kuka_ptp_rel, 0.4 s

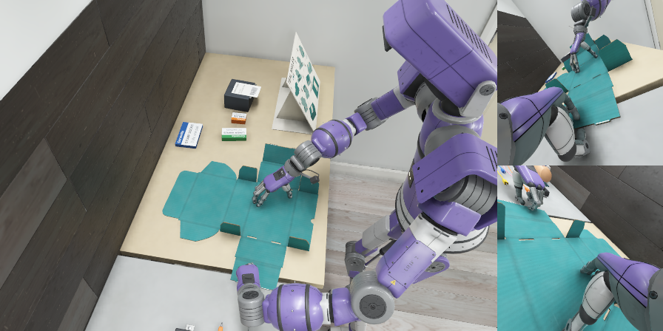R joints 28 30 -49 101 15 -54 28, 416 -66 14, 2 1 -100, 90 43 2, 96, tips 15 -14 122, 21 106 124, 4 114 124, -12 107 122. L joints 36 33 -21 55 89 -71 -93, 448 253 -1, 5 -17 -98, -26 95 -18, 10, tips 17 -29 106, 18 -65 108, 6 -43 74, -10 -40 66. Torso joints 524. Base. Camera 389 756 1147, 9 -65 -76, -99 -16 1

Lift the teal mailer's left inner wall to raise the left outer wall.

R: PTP_REL {A1 0.00, A2 0.11, A3 0.04, A4 0.01, A5 0.12, A6 0.10, A7 -0.04}
R: GRIP(93.4)
R: SET_thumb({thumb_x 0.3, thumb_y 1.2, thumb_z 0.8})
R: SET_middle({middle_x -0.4, middle_y -5.9, middle_z 0.3})
L: PTP_REL {A1 -1.10, A2 -0.30, A3 -0.34, A4 3.35, A5 -0.96, A6 1.22, A7 2.93}
L: GRIP(9.9)
